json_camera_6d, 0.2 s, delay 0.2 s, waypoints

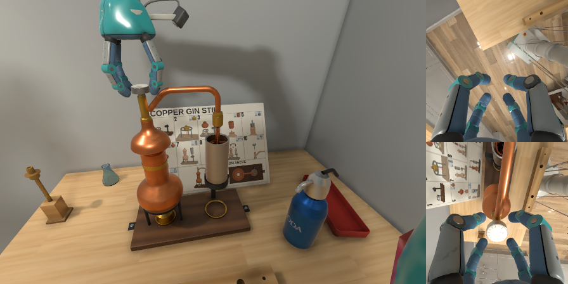R -136 -105 331, 2 87 50, -46 45 -76, 50, tips 0 -32 123, 32 0 124, 0 31 123, -32 0 123. L -383 -34 -3, -1 86 51, 86 -25 44, 32, tips 0 23 123, 22 0 123, 0 -23 123, -23 0 123. Base. Head -40 30. Camera 470, 0 -86 -50
{"right": {"position": [-0.136, -0.105, 0.331], "rotation": [0.885, 0.219, -0.410, -0.465, 0.450, -0.763], "gripper": 0.050, "thumb": [0.000, -0.032, 0.123], "index": [0.032, 0.000, 0.124], "middle": [0.000, 0.031, 0.123], "ring": [-0.032, 0.000, 0.123]}, "left": {"position": [-0.383, -0.034, -0.003], "rotation": [-0.507, -0.439, 0.741, 0.862, -0.249, 0.442], "gripper": 0.032, "thumb": [0.000, 0.023, 0.123], "index": [0.022, 0.000, 0.123], "middle": [0.000, -0.023, 0.123], "ring": [-0.023, 0.000, 0.123]}, "base": [0.000, 0.000, 0.000], "head": [-0.699, 0.525]}

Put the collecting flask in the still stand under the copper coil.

{"right": {"position": [-0.157, -0.162, 0.283], "rotation": [0.886, 0.222, -0.408, -0.464, 0.450, -0.763], "gripper": 0.050, "thumb": [0.000, -0.032, 0.123], "index": [0.032, 0.000, 0.124], "middle": [0.000, 0.032, 0.123], "ring": [-0.032, 0.000, 0.123]}, "left": {"position": [-0.384, -0.033, -0.003], "rotation": [-0.514, -0.436, 0.739, 0.858, -0.254, 0.447], "gripper": 0.032, "thumb": [0.000, 0.023, 0.123], "index": [0.023, 0.000, 0.123], "middle": [0.000, -0.023, 0.123], "ring": [-0.023, 0.000, 0.123]}, "base": [-0.001, 0.000, 0.000], "head": [-0.690, 0.515]}
